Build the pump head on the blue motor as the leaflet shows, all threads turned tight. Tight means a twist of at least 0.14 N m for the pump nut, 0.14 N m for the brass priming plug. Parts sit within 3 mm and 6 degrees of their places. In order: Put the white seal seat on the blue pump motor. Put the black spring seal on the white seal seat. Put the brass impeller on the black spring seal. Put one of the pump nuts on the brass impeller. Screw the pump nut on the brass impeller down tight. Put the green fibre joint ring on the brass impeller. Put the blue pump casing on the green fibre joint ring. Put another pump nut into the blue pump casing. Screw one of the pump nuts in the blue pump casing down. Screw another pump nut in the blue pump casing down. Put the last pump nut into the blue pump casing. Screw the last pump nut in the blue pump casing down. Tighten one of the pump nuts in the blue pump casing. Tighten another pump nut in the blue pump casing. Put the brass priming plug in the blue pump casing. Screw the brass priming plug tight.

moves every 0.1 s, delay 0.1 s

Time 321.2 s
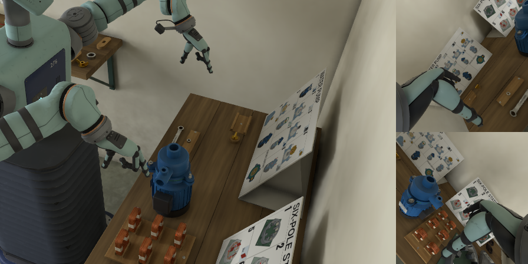C541 R470665404500600500598500480061t513489603i513589604m505536562e386636367 L509665514500600500411500546060t513510603i512411604m505463562e467634596

hold
R499499501
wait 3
B504498495
B513491481
B525483464
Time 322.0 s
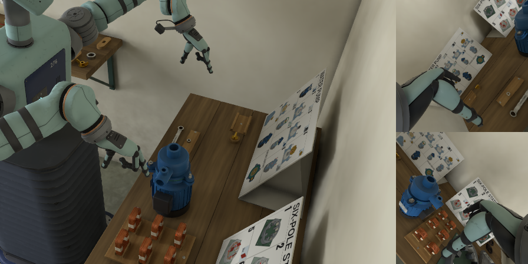C541 R469665402500600499598500479061t513489603i513589604m505536562e385636364 L509665512500600500412500547060t513510603i512411604m505463562e471634591

B533477452
B535476449
B531479455
B522485469
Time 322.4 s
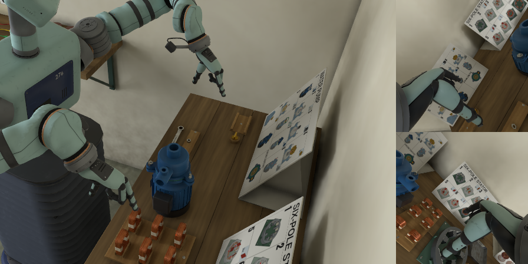C541 R466667373499600501594501465061t513489603i513589604m505536562e375636350 L521666476499600501419499559060t513510603i512411604m505463562e493634562

B509494486
hold
hold
hold
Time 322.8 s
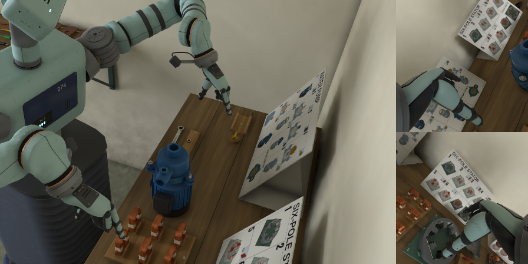C541 R461665368500600500592500461061t513489603i513589604m505536562e372635348 L521665469500600500422500562060t513510603i512411604m505463562e496634558

R504503494
hold
hold
hold
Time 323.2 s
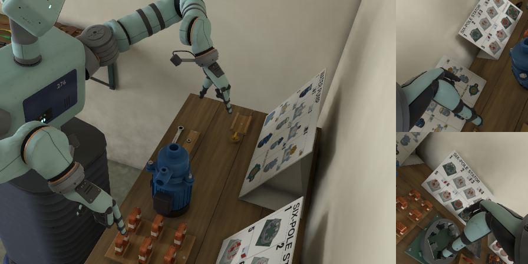C541 R463666367499600500592501461061t513489603i513589604m505536562e373636348 L522666468500600501422499562060t513510603i512411604m505463562e497634557

hold
hold
L500499501500507500500t500497501i500503501
L498501503500514500500t500492501i500508501
